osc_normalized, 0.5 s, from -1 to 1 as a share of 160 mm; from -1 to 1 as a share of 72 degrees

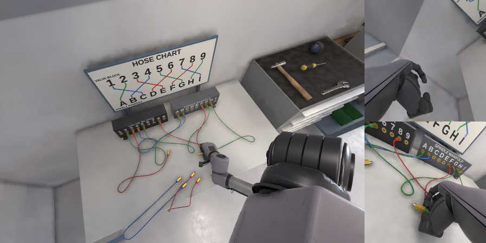R 225 -341 -3, 10 7 -99, 61 -79 0, 5, tips 15 31 108, 22 58 110, 5 44 74, -11 40 66, -27 37 59. L 406 311 296, 48 15 -86, -87 21 -45, 12, tips 16 -28 108, 23 -66 109, 5 -43 74, -11 -40 66, -27 -38 59. Base. Head -58 62. Camera 194 -55 896, 25 -40 -88, -85 -52 0

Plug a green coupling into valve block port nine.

[0.000, 0.000, 0.000, 0.000, 0.000, 0.000, 1.00, 0.009, 0.056, -0.023, -0.006, -0.050, -0.030, 0.000, 0.000, -0.019, 0.002, -0.001, -0.016, 0.001, 0.000, -0.013, 0.000, 0.000, 0.000, 0.000, 0.000, 0.000, 0.76, 0.000, 0.000, 0.000, 0.000, 0.000, 0.000, 0.000, 0.000, 0.000, 0.000, 0.000, 0.000, 0.000, 0.000, 0.000, 0.000, 0.000, 0.000, 0.000, 0.000]
